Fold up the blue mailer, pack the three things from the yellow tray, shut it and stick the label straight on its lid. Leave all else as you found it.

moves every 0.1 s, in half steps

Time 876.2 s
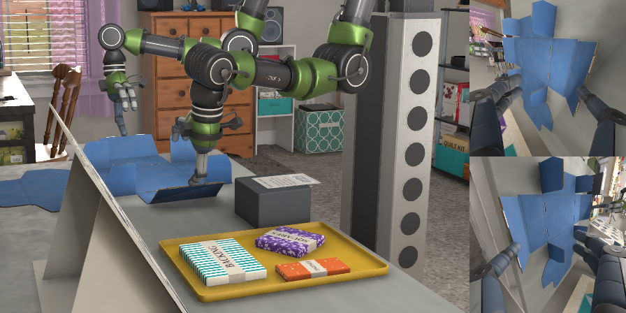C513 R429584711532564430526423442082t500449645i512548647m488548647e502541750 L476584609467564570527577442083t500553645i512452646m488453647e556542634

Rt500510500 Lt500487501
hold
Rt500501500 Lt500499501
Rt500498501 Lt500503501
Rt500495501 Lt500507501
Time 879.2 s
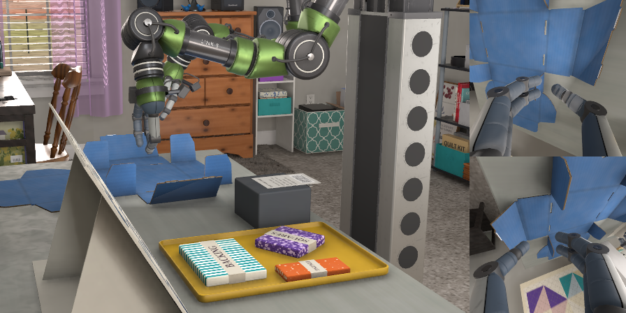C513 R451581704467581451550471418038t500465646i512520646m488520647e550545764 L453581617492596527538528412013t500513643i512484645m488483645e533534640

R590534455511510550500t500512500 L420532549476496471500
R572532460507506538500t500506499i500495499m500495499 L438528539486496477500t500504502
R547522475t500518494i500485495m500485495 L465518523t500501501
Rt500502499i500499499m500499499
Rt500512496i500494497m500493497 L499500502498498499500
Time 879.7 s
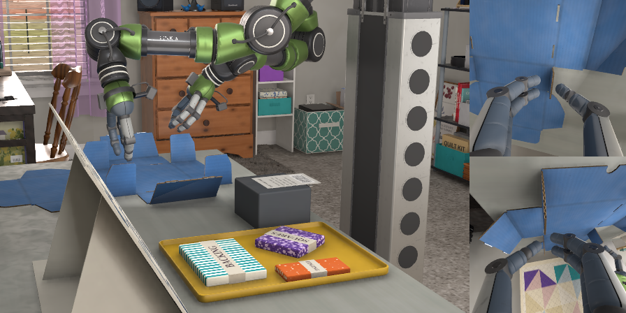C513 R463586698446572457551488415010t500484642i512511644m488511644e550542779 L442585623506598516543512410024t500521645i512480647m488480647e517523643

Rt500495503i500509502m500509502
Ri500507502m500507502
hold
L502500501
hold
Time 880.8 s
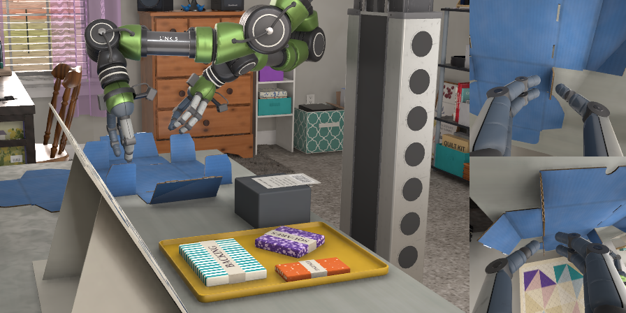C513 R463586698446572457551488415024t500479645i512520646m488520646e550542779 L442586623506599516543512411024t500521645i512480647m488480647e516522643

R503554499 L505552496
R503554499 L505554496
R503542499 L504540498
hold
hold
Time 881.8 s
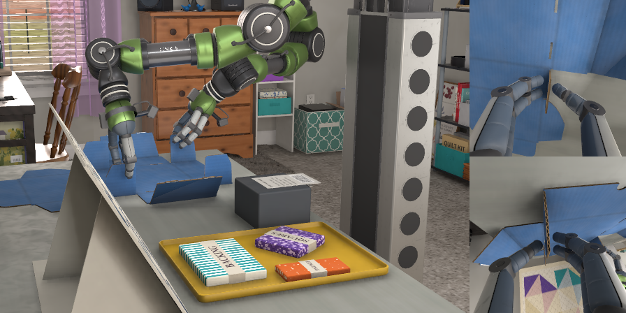C513 R463596698446572457551488415014t500484645i512516646m488515647e549542779 L443595623506599516543512411012t500515645i512486647m488486647e515522643

Rt500504500i500496500m500495500 Lt500495500i500505500m500505500
Rt500504500i500496500m500495500 Lt500495500i500505500m500505500
Rt500504500i500496500m500495500 Lt500495500i500505500m500505500
Rt500504500i500496500m500495500 Lt500495500i500505500m500505500
Rt500504500i500496500m500495500 Lt500495500i500505500m500506500
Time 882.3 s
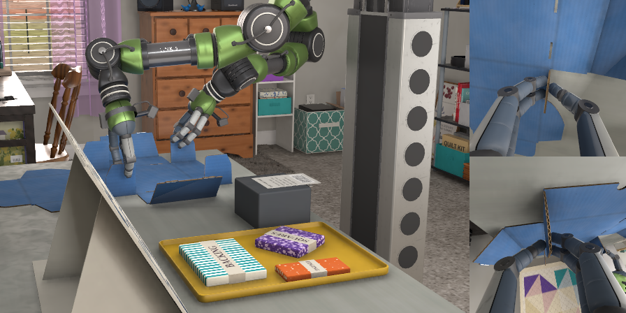C513 R463596698446572457551488415002t500489645i512510646m488508647e549542779 L443595623506599516543512411000t500509646i512492647m488491647e516522643

Rt500505500i500496500m500496500 Lt500489494i500509496m500509496
Rt500499500i500496500m500499500 Lt500477486i500518490m500518490
Rt500501499i500499500m500498499 Lt500469477i500525485m500525484
Rt500513494i500491496m500489495 Lt500470479i500524486
Rt500526486i500483491m500480490 Li500525486m500526486
Rt500532478i500476485m500474485 Lt500471481
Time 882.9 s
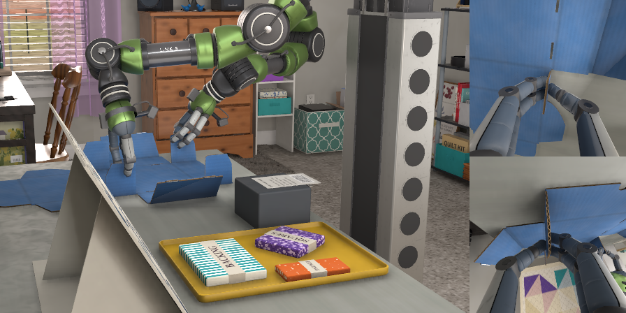C513 R463596698446572457551488415000t500492645i512507646m488506647e549542779 L443595623506599516543512411000t500506644i512493646m488493646e515522643

R500498500501500498500t500530479i500476486 L503498502501500503500
R493498496507500488500i500475486 L510498504494500513500
R485498493513500475500t500529481m500474485 L516500508488500526500
R479498489518500464500 L524502510483500534500
R476500490519500458500 L529502511482500540500
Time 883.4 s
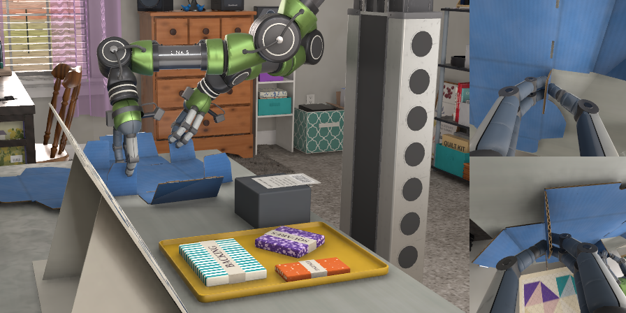C513 R461596697453579461550488414000t500493644i512507646m488506646e547544773 L444595624496599511542512410000t500506644i512493646m488493647e524529645

R474504486520500456500 L532506513482500540500
R471506486522500454500 L531510515482500540500
R471510486522500454500 L531514515482500540500
R471512486522500454500 L532516513482500540500
R471516486519500458500 L534520514480502539500t500472481i500525485m500526484
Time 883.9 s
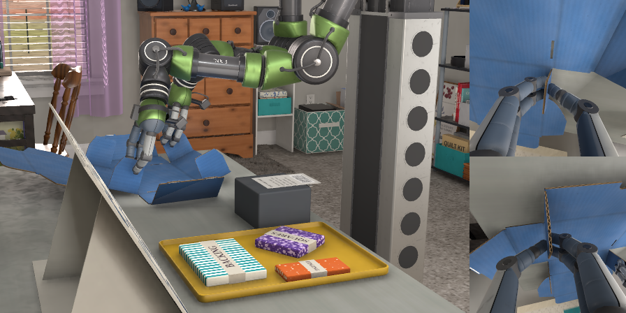C513 R457595695479594473546485412000t500493644i512507646m488506646e536547756 L448595626468595499539512409000t500506644i512493646m488493647e545540650

R472518487517500461500 L534522514481502538500
R474520488 L532524513487500528500t500471480i500525486m500525485
R479520489 L529526514492500516500
R480522490 L526526512498500503500
R480524490 L524528510
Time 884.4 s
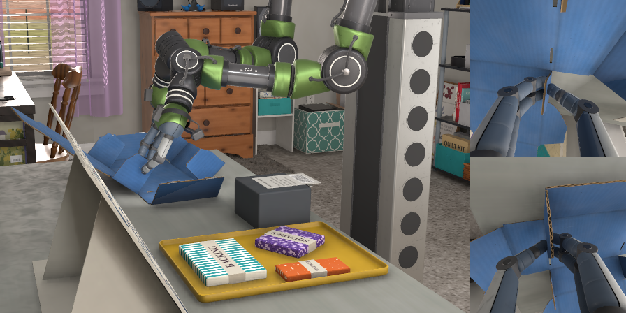C513 R452597693495598480543484411000t500494644i512507646m488506647e526546746 L453596628450586491536511408000t500505643i512492646m488492646e560545652

R479524492t500528482i500475486m500473484 L522528509503500492500
R479524492501500503500 L522528509505500489500
R481524493500500504500 L522530509506500487500t500473483i500527485
R481524493t500526483m500471482 L522530509506500487500
R481524493498500506500 L524530508504500486500t500474483i500528483m500527485
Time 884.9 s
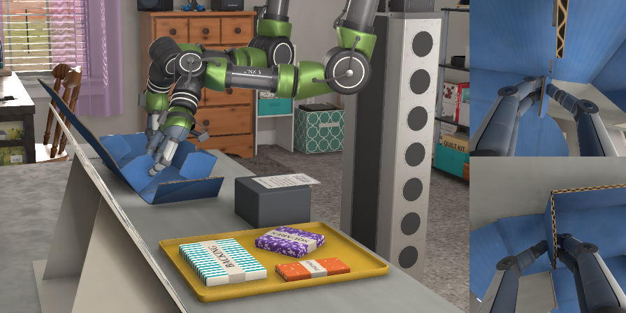C513 R449600691495598480544484411000t500494643i512508646m488507647e523546744 L456598630453588492537512408000t500504642i512491647m488492646e561545652

R483526494 L522532507504500486500
R485528493 L519532507504500486500
R485528493t500525485i500473485 L517532506506500487500t500475484i500530482
R487528494500502504500 L516532508
R489526495 L516532505504502490500
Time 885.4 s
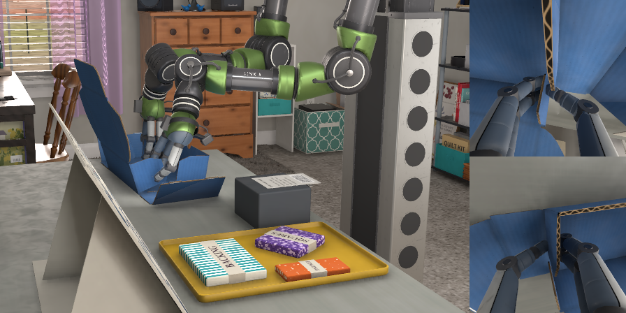C513 R446604690494598480544484411000t500495643i512508646m488507648e521546743 L459602631458591495538512408000t500503642i512490648m488492646e561545652

R492522497
Rm500469480 L510520504t500476486i500531481
hold
hold
hold
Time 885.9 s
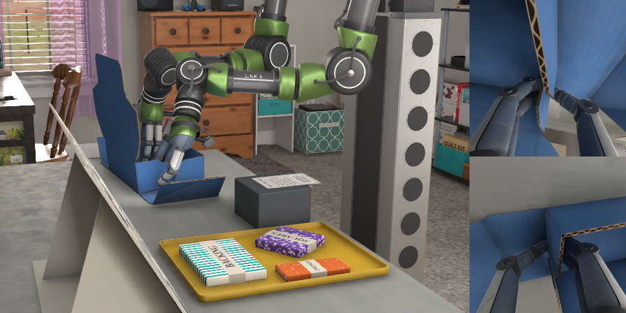C513 R445606690494598480543485411000t500495643i512508646m488507648e521546742 L460604631459591495537512408000t500504642i512490648m488492646e562545652

hold
Rt500524486
Rt500513494i500486494m500483491
Rt500501500i500499500m500499500 Li500532480m500526486
Rt500499500i500501500m500501500
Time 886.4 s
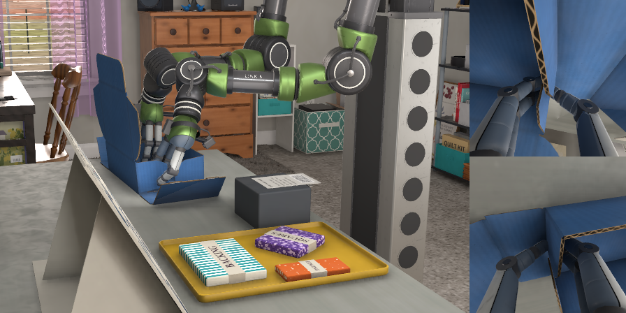C513 R445606690493598480543485411000t500494643i512509646m488509648e521546742 L460604631459591495537512408000t500504642i512490648m488492646e562545652

Rt500497500i500502500m500502500
Rt500497500i500503500m500503499
Rt500491501i500509501m500511499
Rt500487502i500511501m500510499
Rt500484502i500513501m500507499
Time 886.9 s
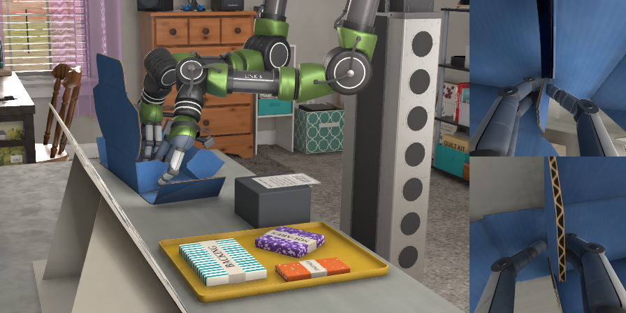C513 R445606689493598480543485411012t500488643i512517646m488518647e521546742 L460604631459591495537512408000t500504642i512490648m488492646e562545652

Rt500484503i500507500
Rt500485503i500500501 Lt500477487i500533479
R507478507t500497503i500496500m500495500
R519430512
R524404515488514497500t500502501i500494500m500496500
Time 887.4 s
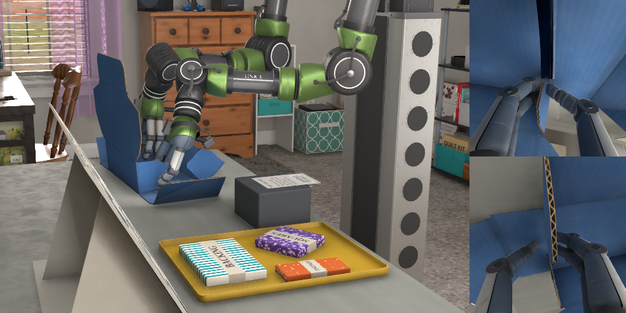C513 R445603690492598480543485411021t500479645i512518647m488516647e522546743 L460604631459591496537512408000t500504642i512490648m488492646e562545652

R524412515469538492500t500505500
R518442513453564489500t500504499i500498499m500497499
R512464510444580484500t500514495i500491496m500489496
R509472508441586482500t500503499i500497499m500497499
R509474508442588480500t500510496i500491497m500493497
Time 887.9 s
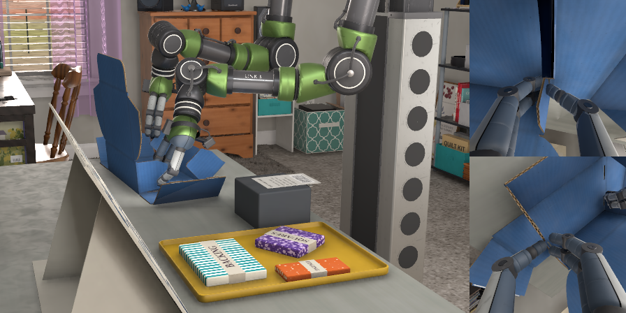C513 R449589692485587454499453412003t500489643i512510645m488508645e527547749 L460604632459591496537512408000t500504642i512490648m488492646e562545652

R510474506445590479500t500495503i500504502m500506502 Li500533478
R510474506448590474500i500504502
R511474505450590471500
R510474506451590465500
R511476505455590460500
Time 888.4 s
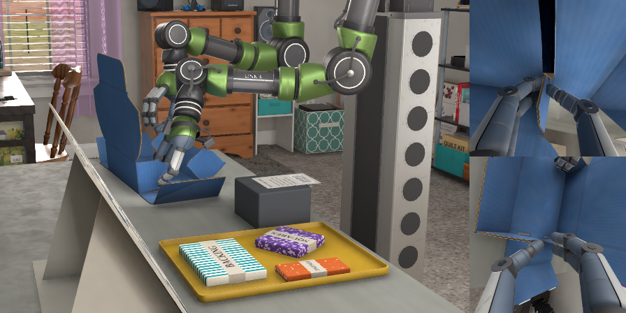C513 R450584692466573440444433451011t500485646i512513646m488513646e535547754 L460604632459591495537512408000t500504642i512490648m488492646e562545652

R508474505458588455500
R510474504460586447500 Lt500478487i500534477
R508474503463584442500
R508474505464580437500
R507474504465576431500
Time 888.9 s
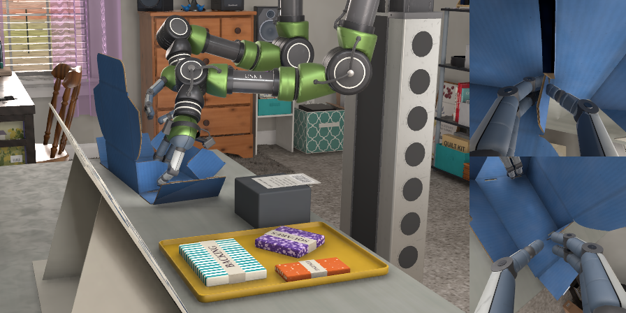C513 R451579693458572445411457511011t500485646i512514647m488514646e539547755 L460604632459591495537512408000t500504642i512490648m488492646e562545652

R507472504466572427500
R506472506466568422500
R506470506469562417500
R505470508470556413500
R506470506470548408500
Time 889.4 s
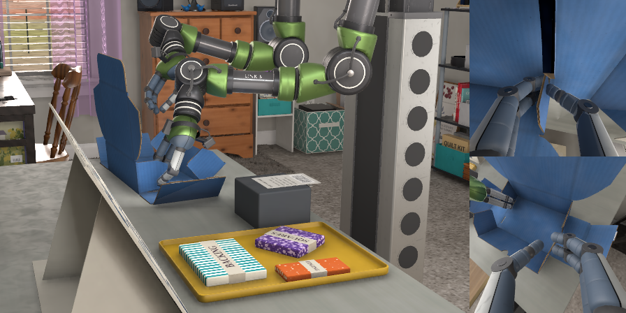C513 R452573694475579444418514555011t500485646i512514647m488514646e536547754 L460604632459591495537512408000t500504642i512490648m488492646e562545652

R507474504470540405500 Lt500478488i500534476
R506484499469534403500
R504500493466532403500
R501516487465528405500
R500532481465522409500
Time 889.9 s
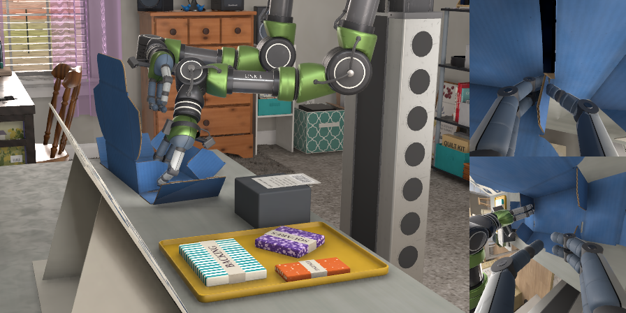C513 R454572693511569428461569561011t500485646i512514647m488514646e528547752 L460604632459591495537512408000t500504642i512490648m488492646e562545652

R498534480470516427500
R500524486481510455500
hold
hold
R503500499498500499500 Lt500478489i500535475m500525487
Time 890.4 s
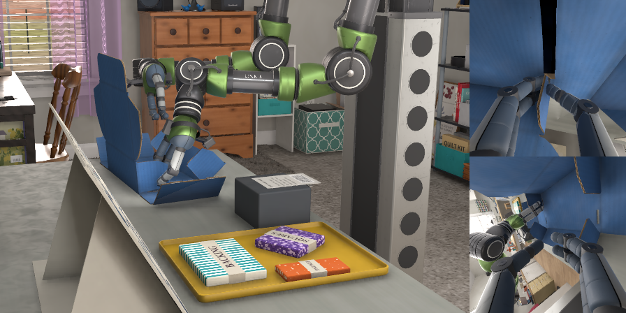C513 R454576691523556421484583554011t500485646i512514647m488514646e523546752 L460604632459591495537512408000t500504642i512490648m488492646e562545652

hold
hold
hold
R503516499
R504532498
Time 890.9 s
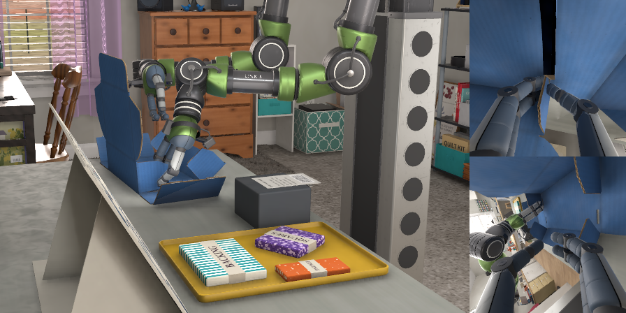C513 R454577691524556420484583553011t500485646i512514647m488514646e523546752 L460604632460591495537512408000t500505643i512491647m488493646e562545652

R500540496
R494536494
R485524490
R477514488
R474510486
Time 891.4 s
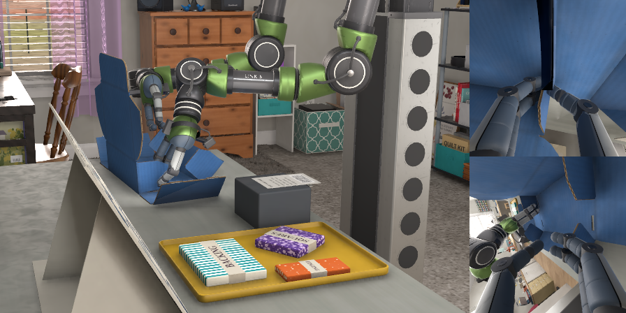C513 R452582689524556420484583553009t500485646i512514647m488510645e520546752 L460604632460591495537512408000t500505643i512491647m488493646e562545652

R473510483m500505502
R473512483m500506502
R473514483m500507503
R475518484m500508503
R475520484m500509503
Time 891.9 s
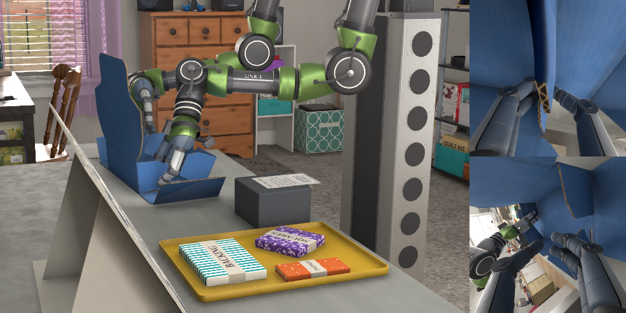C513 R446585686524556420484583553009t500485646i512514647m488509645e513545751 L460604632460591495537512408000t500505643i512491647m488493646e562545652

R476524485m500510503
R478526486m500511503
R480528487m500512503
R481528488m500513503
R489524491m500514503
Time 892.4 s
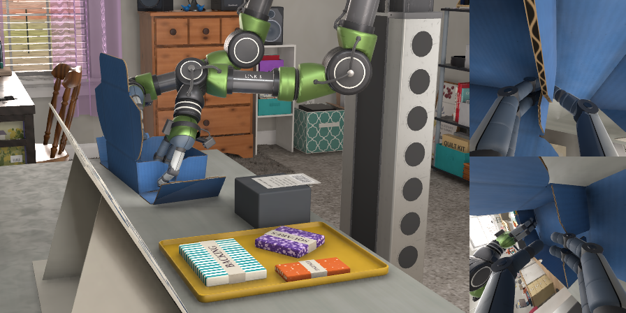C513 R441589683524555420484583553009t500485646i512513646m488509645e506543749 L460604632460591495537512408000t500505643i512491647m488493646e562545652

R496516495m500515504
Rm500515504
Ri500505502m500516504 Li500535474m500524488
Ri500506502m500516504
Ri500507502m500517504
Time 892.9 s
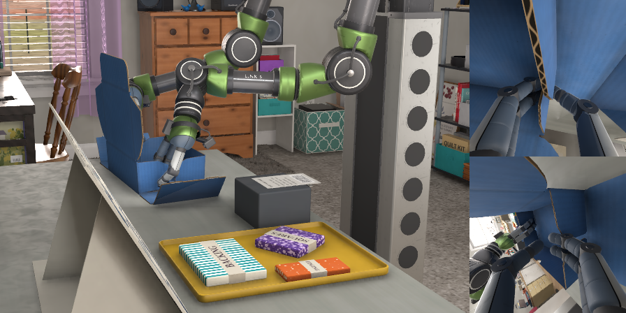C513 R440589683524556420484583553008t500485646i512510645m488511646e504542749 L460604632460591495537512408000t500505643i512491647m488493646e562545652

Rm500517504 Lt500488494i500520489m500512494
Ri500508503m500518504 Lt500499500i500500501m500501500
Ri500509503 Lt500501500i500498500m500499500
Ri500509503m500518504 Lt500503500i500497500m500498500
Ri500509502m500518503 Lt500504500i500497499m500497500
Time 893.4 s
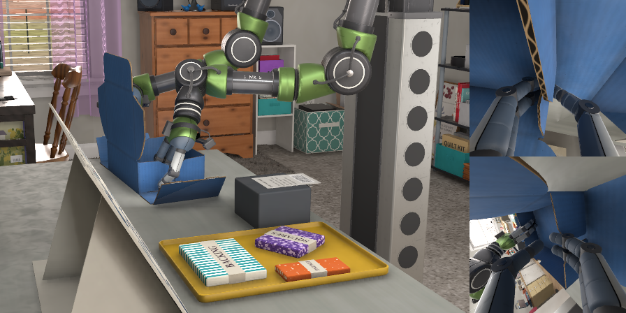C513 R440589683523556420484583553010t500485646i512511646m488513647e504542749 L460605632461592496537512408001t500508644i512488647m488490647e562545652

Lt500508500i500493499m500493499
Ri500510503 Lt500510501i500493499m500493500
Ri500511503 Lt500507501i500493499
Lt500504501i500496500
R510510499501500498500i500512503m500515503 Li500500501
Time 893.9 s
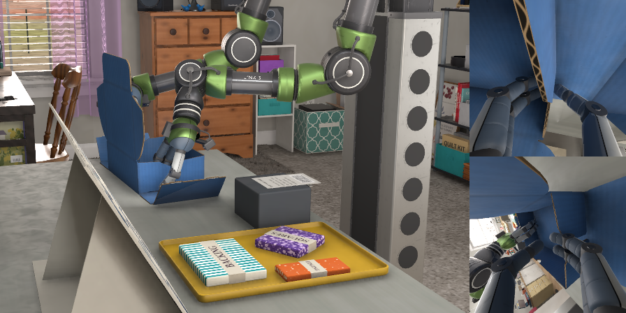C513 R440589683523556420483583553011t500485646i512512646m488515647e504542749 L460605632461592496537511408018t500517645i512481646m488484646e562545652

Rm500514503 L507474504t500507501i500496501m500494501
L518428513m500494500
R509512501i500512504 L531384515504500500500
Rm500513503 L542362508512502500500t500502500
Ri500513504 L554382475524504499500
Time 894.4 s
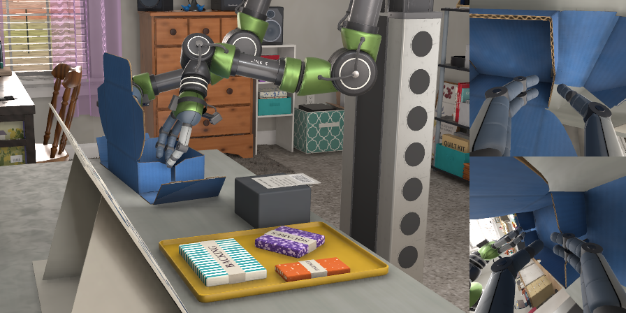C513 R440589683523556421483583554012t500485646i512513647m488515647e504542749 L465588633461592499537514408029t500523646i512478647m488478646e565546653

Rm500512503 L563428426537506497500
Ri500512503 L568474384547508497500
L571502358550508499500
L565526359550508499500
R508512498 L558552374550508499500
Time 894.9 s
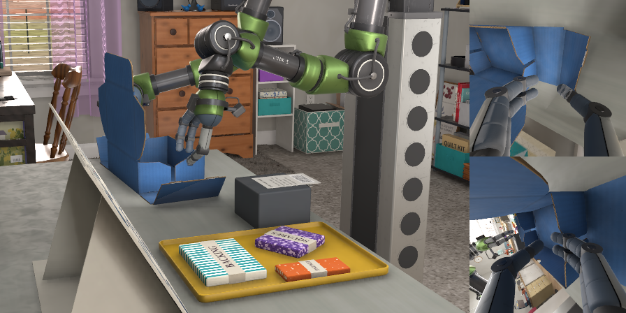C513 R440589683523556421483583554012t500485646i512513647m488515647e504542749 L478585612463588530533542416029t500523645i512477647m488478646e568546648

Ri500513503 L542558406543508499500
Rm500512503 L525542445
Ri500513502m500512502 L510520476
hold
hold
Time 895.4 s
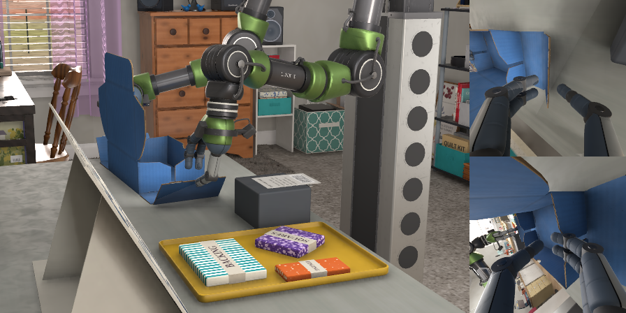C513 R440589683523557421483582554011t500485646i512513646m488514647e504542749 L482591602465582545530555422029t500523645i512477647m488478646e565545642

Ri500513503
hold
hold
L500500500
Ri500513504
Rm500513503
L500500500
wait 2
L488534519506502502500t500497499i500504499m500502500
L479564534511502505500t500489496i500510497m500508498
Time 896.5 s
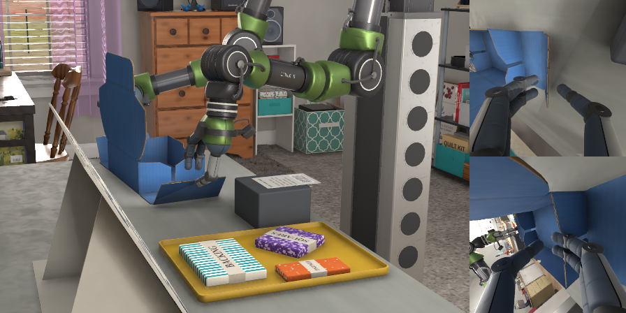C513 R440589683523557421483582554012t500485646i512514647m488514646e504542749 L482592603465582545530555422028t500523645i512478647m488478646e565545642

L479564537511502505500t500495500i500506500m500505500
L488540523i500504500m500504500
Lt500500502i500502501m500503501
Lt500497501i500504500m500504500
Lt500496500i500504500m500504500
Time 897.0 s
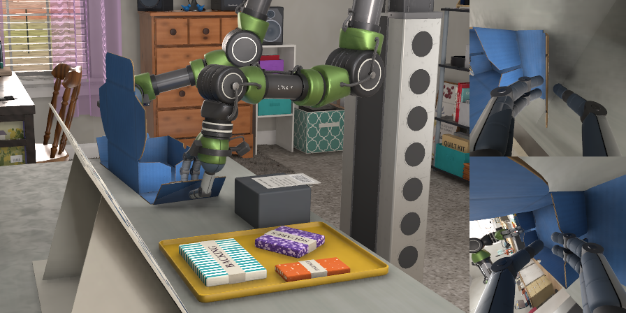C513 R440589683523557421483582554012t500485646i512514647m488514646e504542749 L479600607463579549529560425015t500517645i512485646m488485646e565545643

Lt500495500i500504500m500505500
Lt500495500i500504500
Rm500514504 Lt500496500i500504500m500504500
Lt500495500i500505500m500505500
Lt500495500i500505500
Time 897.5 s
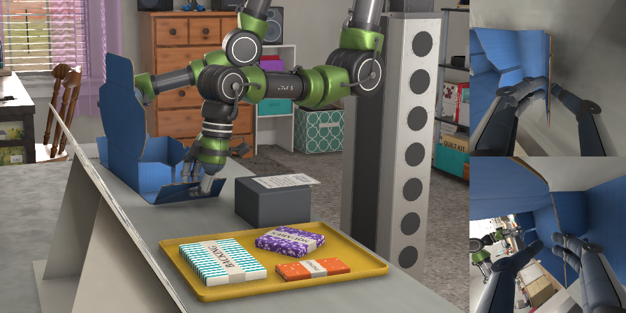C513 R440589683523557421483583554012t500485646i512514647m488514647e504542749 L479600607463579549529560425004t500511645i512490647m488490646e565545643

Lt500501500i500501500m500505500
Lt500495498i500505498m500503499
Lt500482490i500515493m500512494
Rm500513502 Lt500471481i500523487m500520488
Lt500469479i500526485m500523486
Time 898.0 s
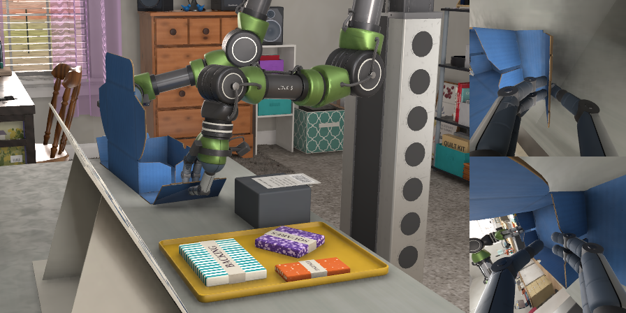C513 R440589683523557421483582554012t500485646i512514647m488514647e504542749 L479600607463579549529560425000t500508644i512492646m488494646e565545643

Ri500512503 L499496502499500502500
L494474513496500502500t500471481
L487448528490500505500m500522487
L478430546477498502500
L473426561466494498500
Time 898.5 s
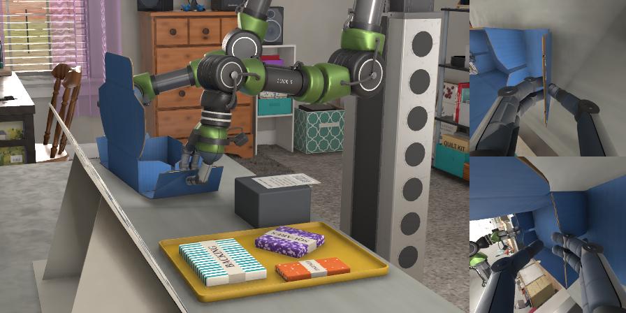C513 R440589683523557421483582554012t500485646i512514647m488514647e504542749 L477594610462581545528557422000t500506643i512492646m488494646e566546645

L468432574458492492500
L463440581451490491500t500473483i500526485m500524486
L461452584451488491500t500474484m500526485
L459462588451488491500m500527483
L459472588451486491500
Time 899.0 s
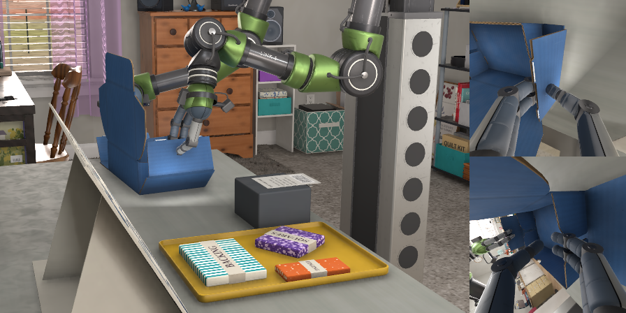C513 R440589683523557421483582554012t500485646i512514647m488514647e504542749 L471583624466593514537527411000t500505642i512492646m488491648e565546650

L457484591453486492500
L457498591454488495500t500475485m500530481
L463510581457490497500t500481490i500521490m500524487
L486510529478494498500t500494497i500507497m500510496
L514508471504498498500t500501500i500499500m500501499
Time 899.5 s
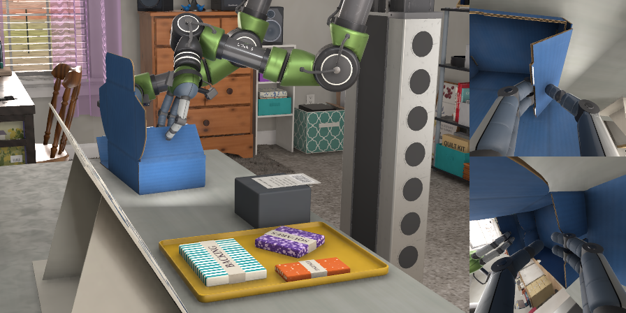C513 R440589683523556421483583554012t500485646i512514647m488514647e504542749 L464580639471594482544496410000t500504642i512492647m488488649e556544655

L538510420524502499500t500503501i500498500m500500499
L549514396532506501500t500504501i500497500m500499499
L552524395534508502500t500505501i500496500m500497499
L546528408533508504500t500517502i500487499m500487498
L535526437528508504500t500525503i500480500m500481499
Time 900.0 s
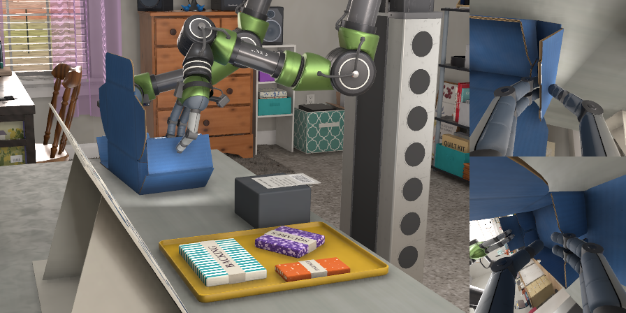C513 R440589683523557421483582554012t500485646i512514647m488514647e504542749 L472583622471596501541513410009t500512643i512486647m488484647e564546650

L523520463523506505500t500530502i500474500m500476499
L514512485520506506500t500530501i500472500m500474499
L509508496519504507500t500529501i500471500m500473500
L507504504521506508500t500520500m500480500
L506504506524506508500
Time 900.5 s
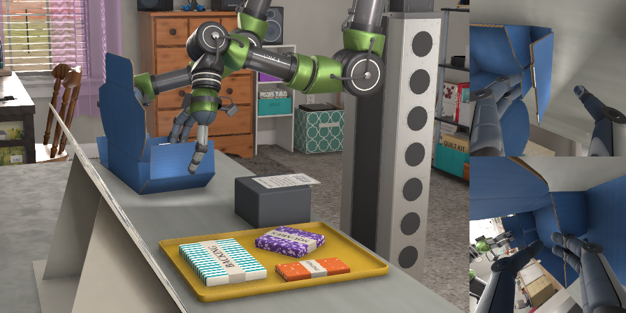C513 R440589683523556421483583554012t500485646i512514647m488514647e504542749 L475586618467593517537529412089t500554646i512448647m488448647e567546649

L506504506525506509500
L505504503525506509500
L505504503526506512500
L505504503527506510500
L506504502527506510500
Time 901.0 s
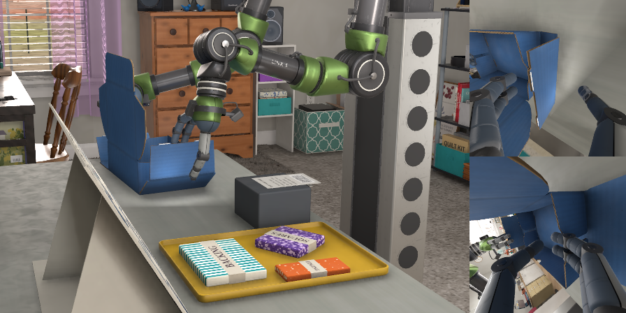C513 R440589683523556421483583554012t500485646i512514647m488514647e504542749 L476587619463586534530546417097t500558645i512444647m488444647e569546648

L506506502527506510500
L507506500529506511500
L507506500529506511500
L507506500530506512500
L508506498530506512500
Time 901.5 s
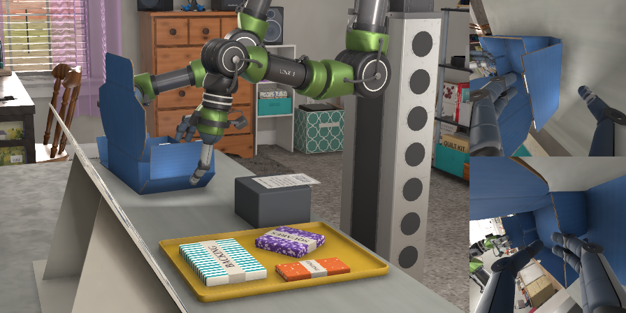C513 R440589683523557421483583554012t500485646i512514647m488514647e504542749 L477588620459575552523564426097t500558645i512444647m488444647e569546647

Ri500513503 L508506498530504512500
L509506496530504512500
L509508496530506512500
L510508495532506513500
L510510495532506513500
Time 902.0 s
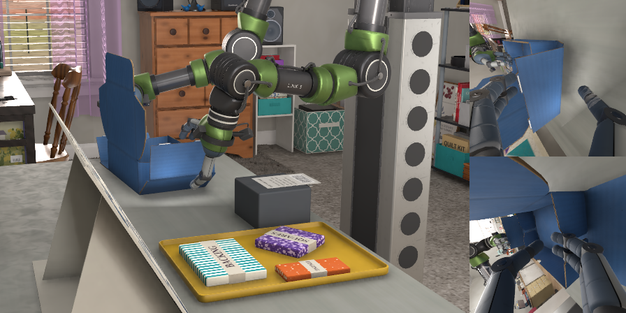C513 R440589683523557421483583554012t500485646i512514647m488514647e504542749 L478589620455558568515579441097t500558645i512444647m488444647e569546645

L511510493532506513500
L510510492532506513500
L511510490532504513500
L511512490532504513500
L512512489532504513500
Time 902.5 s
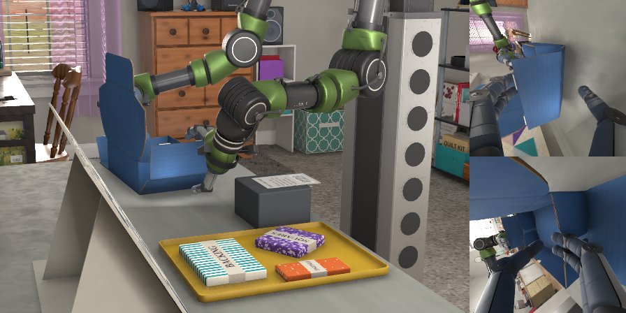C513 R440589683523557421483582554012t500485646i512514647m488514647e504542749 L480591618454537580505592460097t500558645i512444647m488444647e567545641

hold
Rm500514503 L505504496513502506500
hold
hold
hold
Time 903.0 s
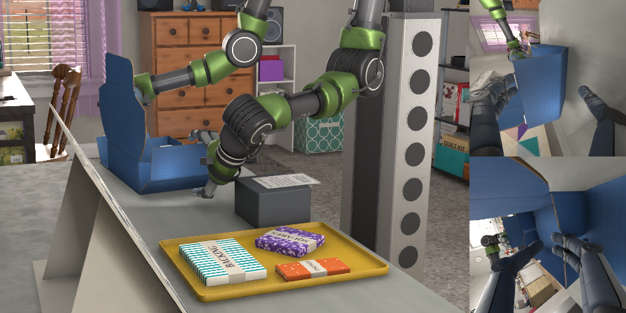C513 R440589683523557421483582554012t500485646i512514647m488514647e504542749 L481591617453527584500595470097t500558645i512444647m488444647e565545638

L488498530503500502500
L476494553507502504500
L474480559520504510500
L480464544529504514500
L485458531528504513500
